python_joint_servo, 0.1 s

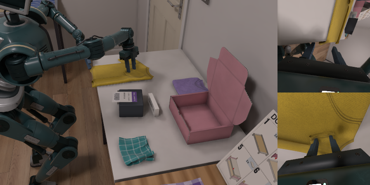R joints 96 -7 -108 49 -83 84 -70, 567 24 24, 10 -15 -98, 82 58 -1, 36. L joints 62 80 -91 130 120 -24 20, 338 139 7, 20 -83 -51, 1 -52 85, 57. Torso joints 256. Base. Camera 294 -1206 830, 20 76 -61, 97 -23 3
right.servo_j([1.669, -0.125, -1.882, 0.853, -1.457, 1.463, -1.226])
right.gripper.move(0.036)
left.servo_j([1.077, 1.393, -1.587, 2.271, 2.103, -0.415, 0.357])
left.gripper.move(0.057)
torso.move(0.256)
base.move(0.000, 0.000, 0.000)

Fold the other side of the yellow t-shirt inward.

right.servo_j([1.671, -0.139, -1.879, 0.862, -1.456, 1.466, -1.204])
left.servo_j([1.056, 1.390, -1.579, 2.264, 2.138, -0.402, 0.308])
